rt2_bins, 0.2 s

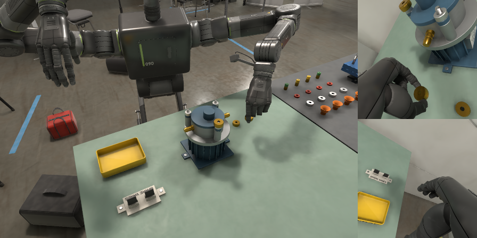R 435 -249 1129, 0 0 -100, 100 0 0, 96, tips 15 -12 123, 21 106 124, 4 106 125, -13 107 122, -28 104 102. L 463 275 889, 0 0 -100, -86 50 0, 13, tips 15 -28 124, 15 -66 125, 6 -45 62, -10 -43 56, -22 -42 51. Base. Camera 1037 -51 1417, -76 10 -65, 17 98 -5

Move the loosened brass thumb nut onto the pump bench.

0 128 128 128 128 128 128 0 128 128 128 128 128 128 128 128 128 128 128 128 128 128 128 128 128 99 128 128 128 255 128 128 128 128 128 128 128 128 128 128 128 128 128 128 128 128 128 128
